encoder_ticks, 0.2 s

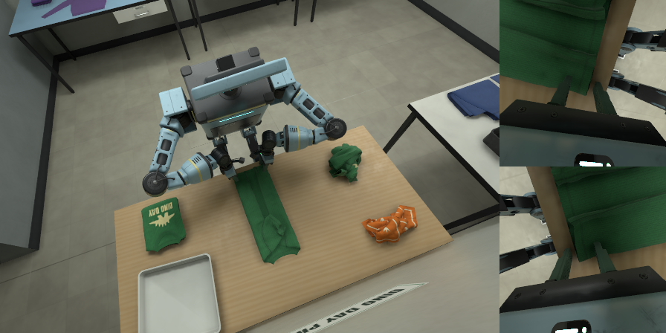R joints 110 34 -113 141 -125 69 23, 285 -84 16, 7 21 -97, 100 0 8, 42. L joints 98 35 -102 142 -127 79 20, 281 77 16, 9 -21 -97, -100 -1 -9, 42. Torso joints 393. Base. Camera 876 -114 1131, -48 10 -87, 32 95 -7
3296,2439,764,3658,624,2833,2312,42,3168,2447,883,3661,601,2943,2277,42,393,0,0,2048

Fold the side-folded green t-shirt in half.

3297,2438,758,3654,620,2828,2312,42,3165,2448,879,3656,596,2939,2274,42,393,0,0,2048
